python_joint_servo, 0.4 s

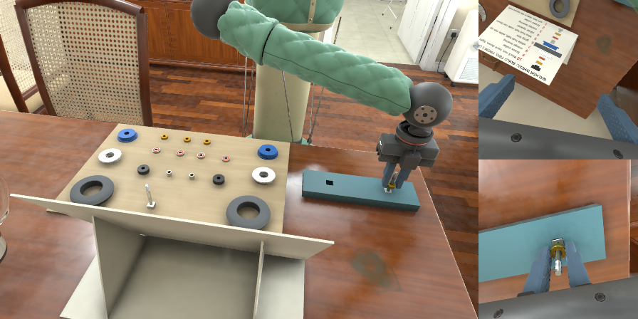R joints 79 3 -96 70 -99 80 -106, 833 205 51, 0 0 -100, 10 99 0, 20. L joints 94 31 -69 83 87 -86 53, 935 77 512, 30 -33 -90, 5 94 -33, 110. Torso joints 682. Camera 1414 -126 578, -77 -5 -64, -7 100 1
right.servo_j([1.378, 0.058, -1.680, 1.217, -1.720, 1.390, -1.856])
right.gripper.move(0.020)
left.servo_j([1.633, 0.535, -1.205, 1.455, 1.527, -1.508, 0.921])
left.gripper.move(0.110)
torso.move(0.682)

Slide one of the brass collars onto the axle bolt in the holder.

right.servo_j([1.363, 0.054, -1.689, 1.205, -1.729, 1.376, -1.861])
right.gripper.move(0.031)
left.servo_j([1.633, 0.535, -1.205, 1.456, 1.527, -1.508, 0.921])
